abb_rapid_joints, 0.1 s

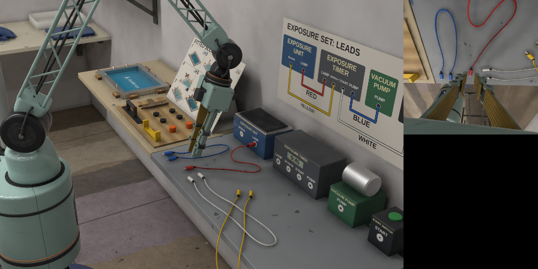R joints 24 26 115 -5 56 168, 524 -245 84, -31 5 -95, -14 -99 0, 25. Torso joints 30. Base. Camera -151 -1519 886, 43 78 -46, 88 -48 0
MoveAbsJ [23.6,25.7,115.5,-5.5,56.5,168.3], vmax, fine, tool0;
g_MoveTo 24.9;
Set_torso [30.0];
Set_base [0.0,0.0,0.0];

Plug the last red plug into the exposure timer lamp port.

MoveAbsJ [23.5,26.1,115.9,-5.6,55.7,168.5], vmax, fine, tool0;
Set_base [0.0,-0.1,0.0];
